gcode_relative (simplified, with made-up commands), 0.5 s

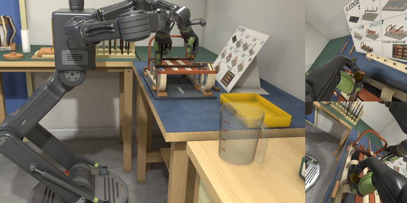R 373 -108 974, 0 0 -100, 22 97 0, 32, tips 15 24 124, 24 71 125, 6 70 125, -10 40 66, -21 40 59. L 571 60 973, 0 0 -100, -66 -75 0, 33, tips 15 -23 124, 24 -70 125, 6 -71 125, -10 -41 66, -21 -39 60. Base. Camera 120 -1477 1264, 16 93 -33, 99 -16 4

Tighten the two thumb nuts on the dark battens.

T1 G91 G1 X1.2 Y-0.1 Z-0.1 A0.3 B-0.3 C36.7 S31.9
T2 G91 G1 X1.2 Y-0.8 Z0.4 A0.0 B0.0 C36.5 S32.8
